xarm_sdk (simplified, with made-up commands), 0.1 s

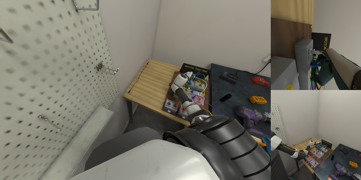R 381 -694 63, -35 -73 -59, 85 -51 12, 11, tips 17 29 106, 17 66 107, 7 44 74, -10 40 66, -21 39 59. Base. Head -22 53. Camera 61 -33 666, 55 -22 -81, -37 -93 0
arm.set_servo_cartesian([380.9, -693.9, 63.3, 168.5, 53.2, 50.1])
arm.set_gripper_position(98)
arm.move_thumb(17.5, 28.7, 106.1)
arm.move_index(17.4, 65.8, 107.3)
arm.move_middle(6.7, 43.7, 74.1)
arm.move_ring(-9.5, 40.1, 65.6)
arm.move_little(-21.2, 39.2, 59.5)
base.move(0.0, 0.0, 0.0)
head.move(-21.9, 53.4)

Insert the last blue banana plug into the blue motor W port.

arm.set_servo_cartesian([382.7, -690.2, 70.9, 168.5, 53.3, 50.2])
arm.set_gripper_position(94)
arm.move_thumb(17.3, 28.9, 106.1)
arm.move_index(17.1, 64.9, 107.2)
arm.move_middle(6.6, 43.8, 74.3)
arm.move_ring(-9.6, 40.4, 65.9)
arm.move_little(-21.0, 39.5, 59.0)
base.move(0.2, -0.1, 0.0)
